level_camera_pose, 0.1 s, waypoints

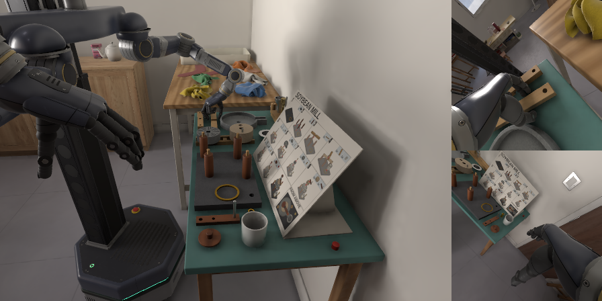R -191 206 318, 0 100 0, 94 0 34, 96, tips 15 -12 123, 21 106 124, 4 106 125, -13 107 122, -28 104 102. L -65 543 1255, 0 100 0, 100 0 7, 43, tips 15 -18 124, 23 -76 125, 6 -76 125, -10 -40 66, -22 -39 60. Base. Camera 1301, 0 51 86, 100 1 0
R452552330500600500594500534096t500500500i500500500m500500500r500500500l500500500 L484636564500600500600500507043t500500500i500500500m500500500r500500500l500500500 B500500500

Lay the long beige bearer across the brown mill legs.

R452552329500600501594499534096 L484636564500600500600500507021t500488500i500512500m500511500l500499500
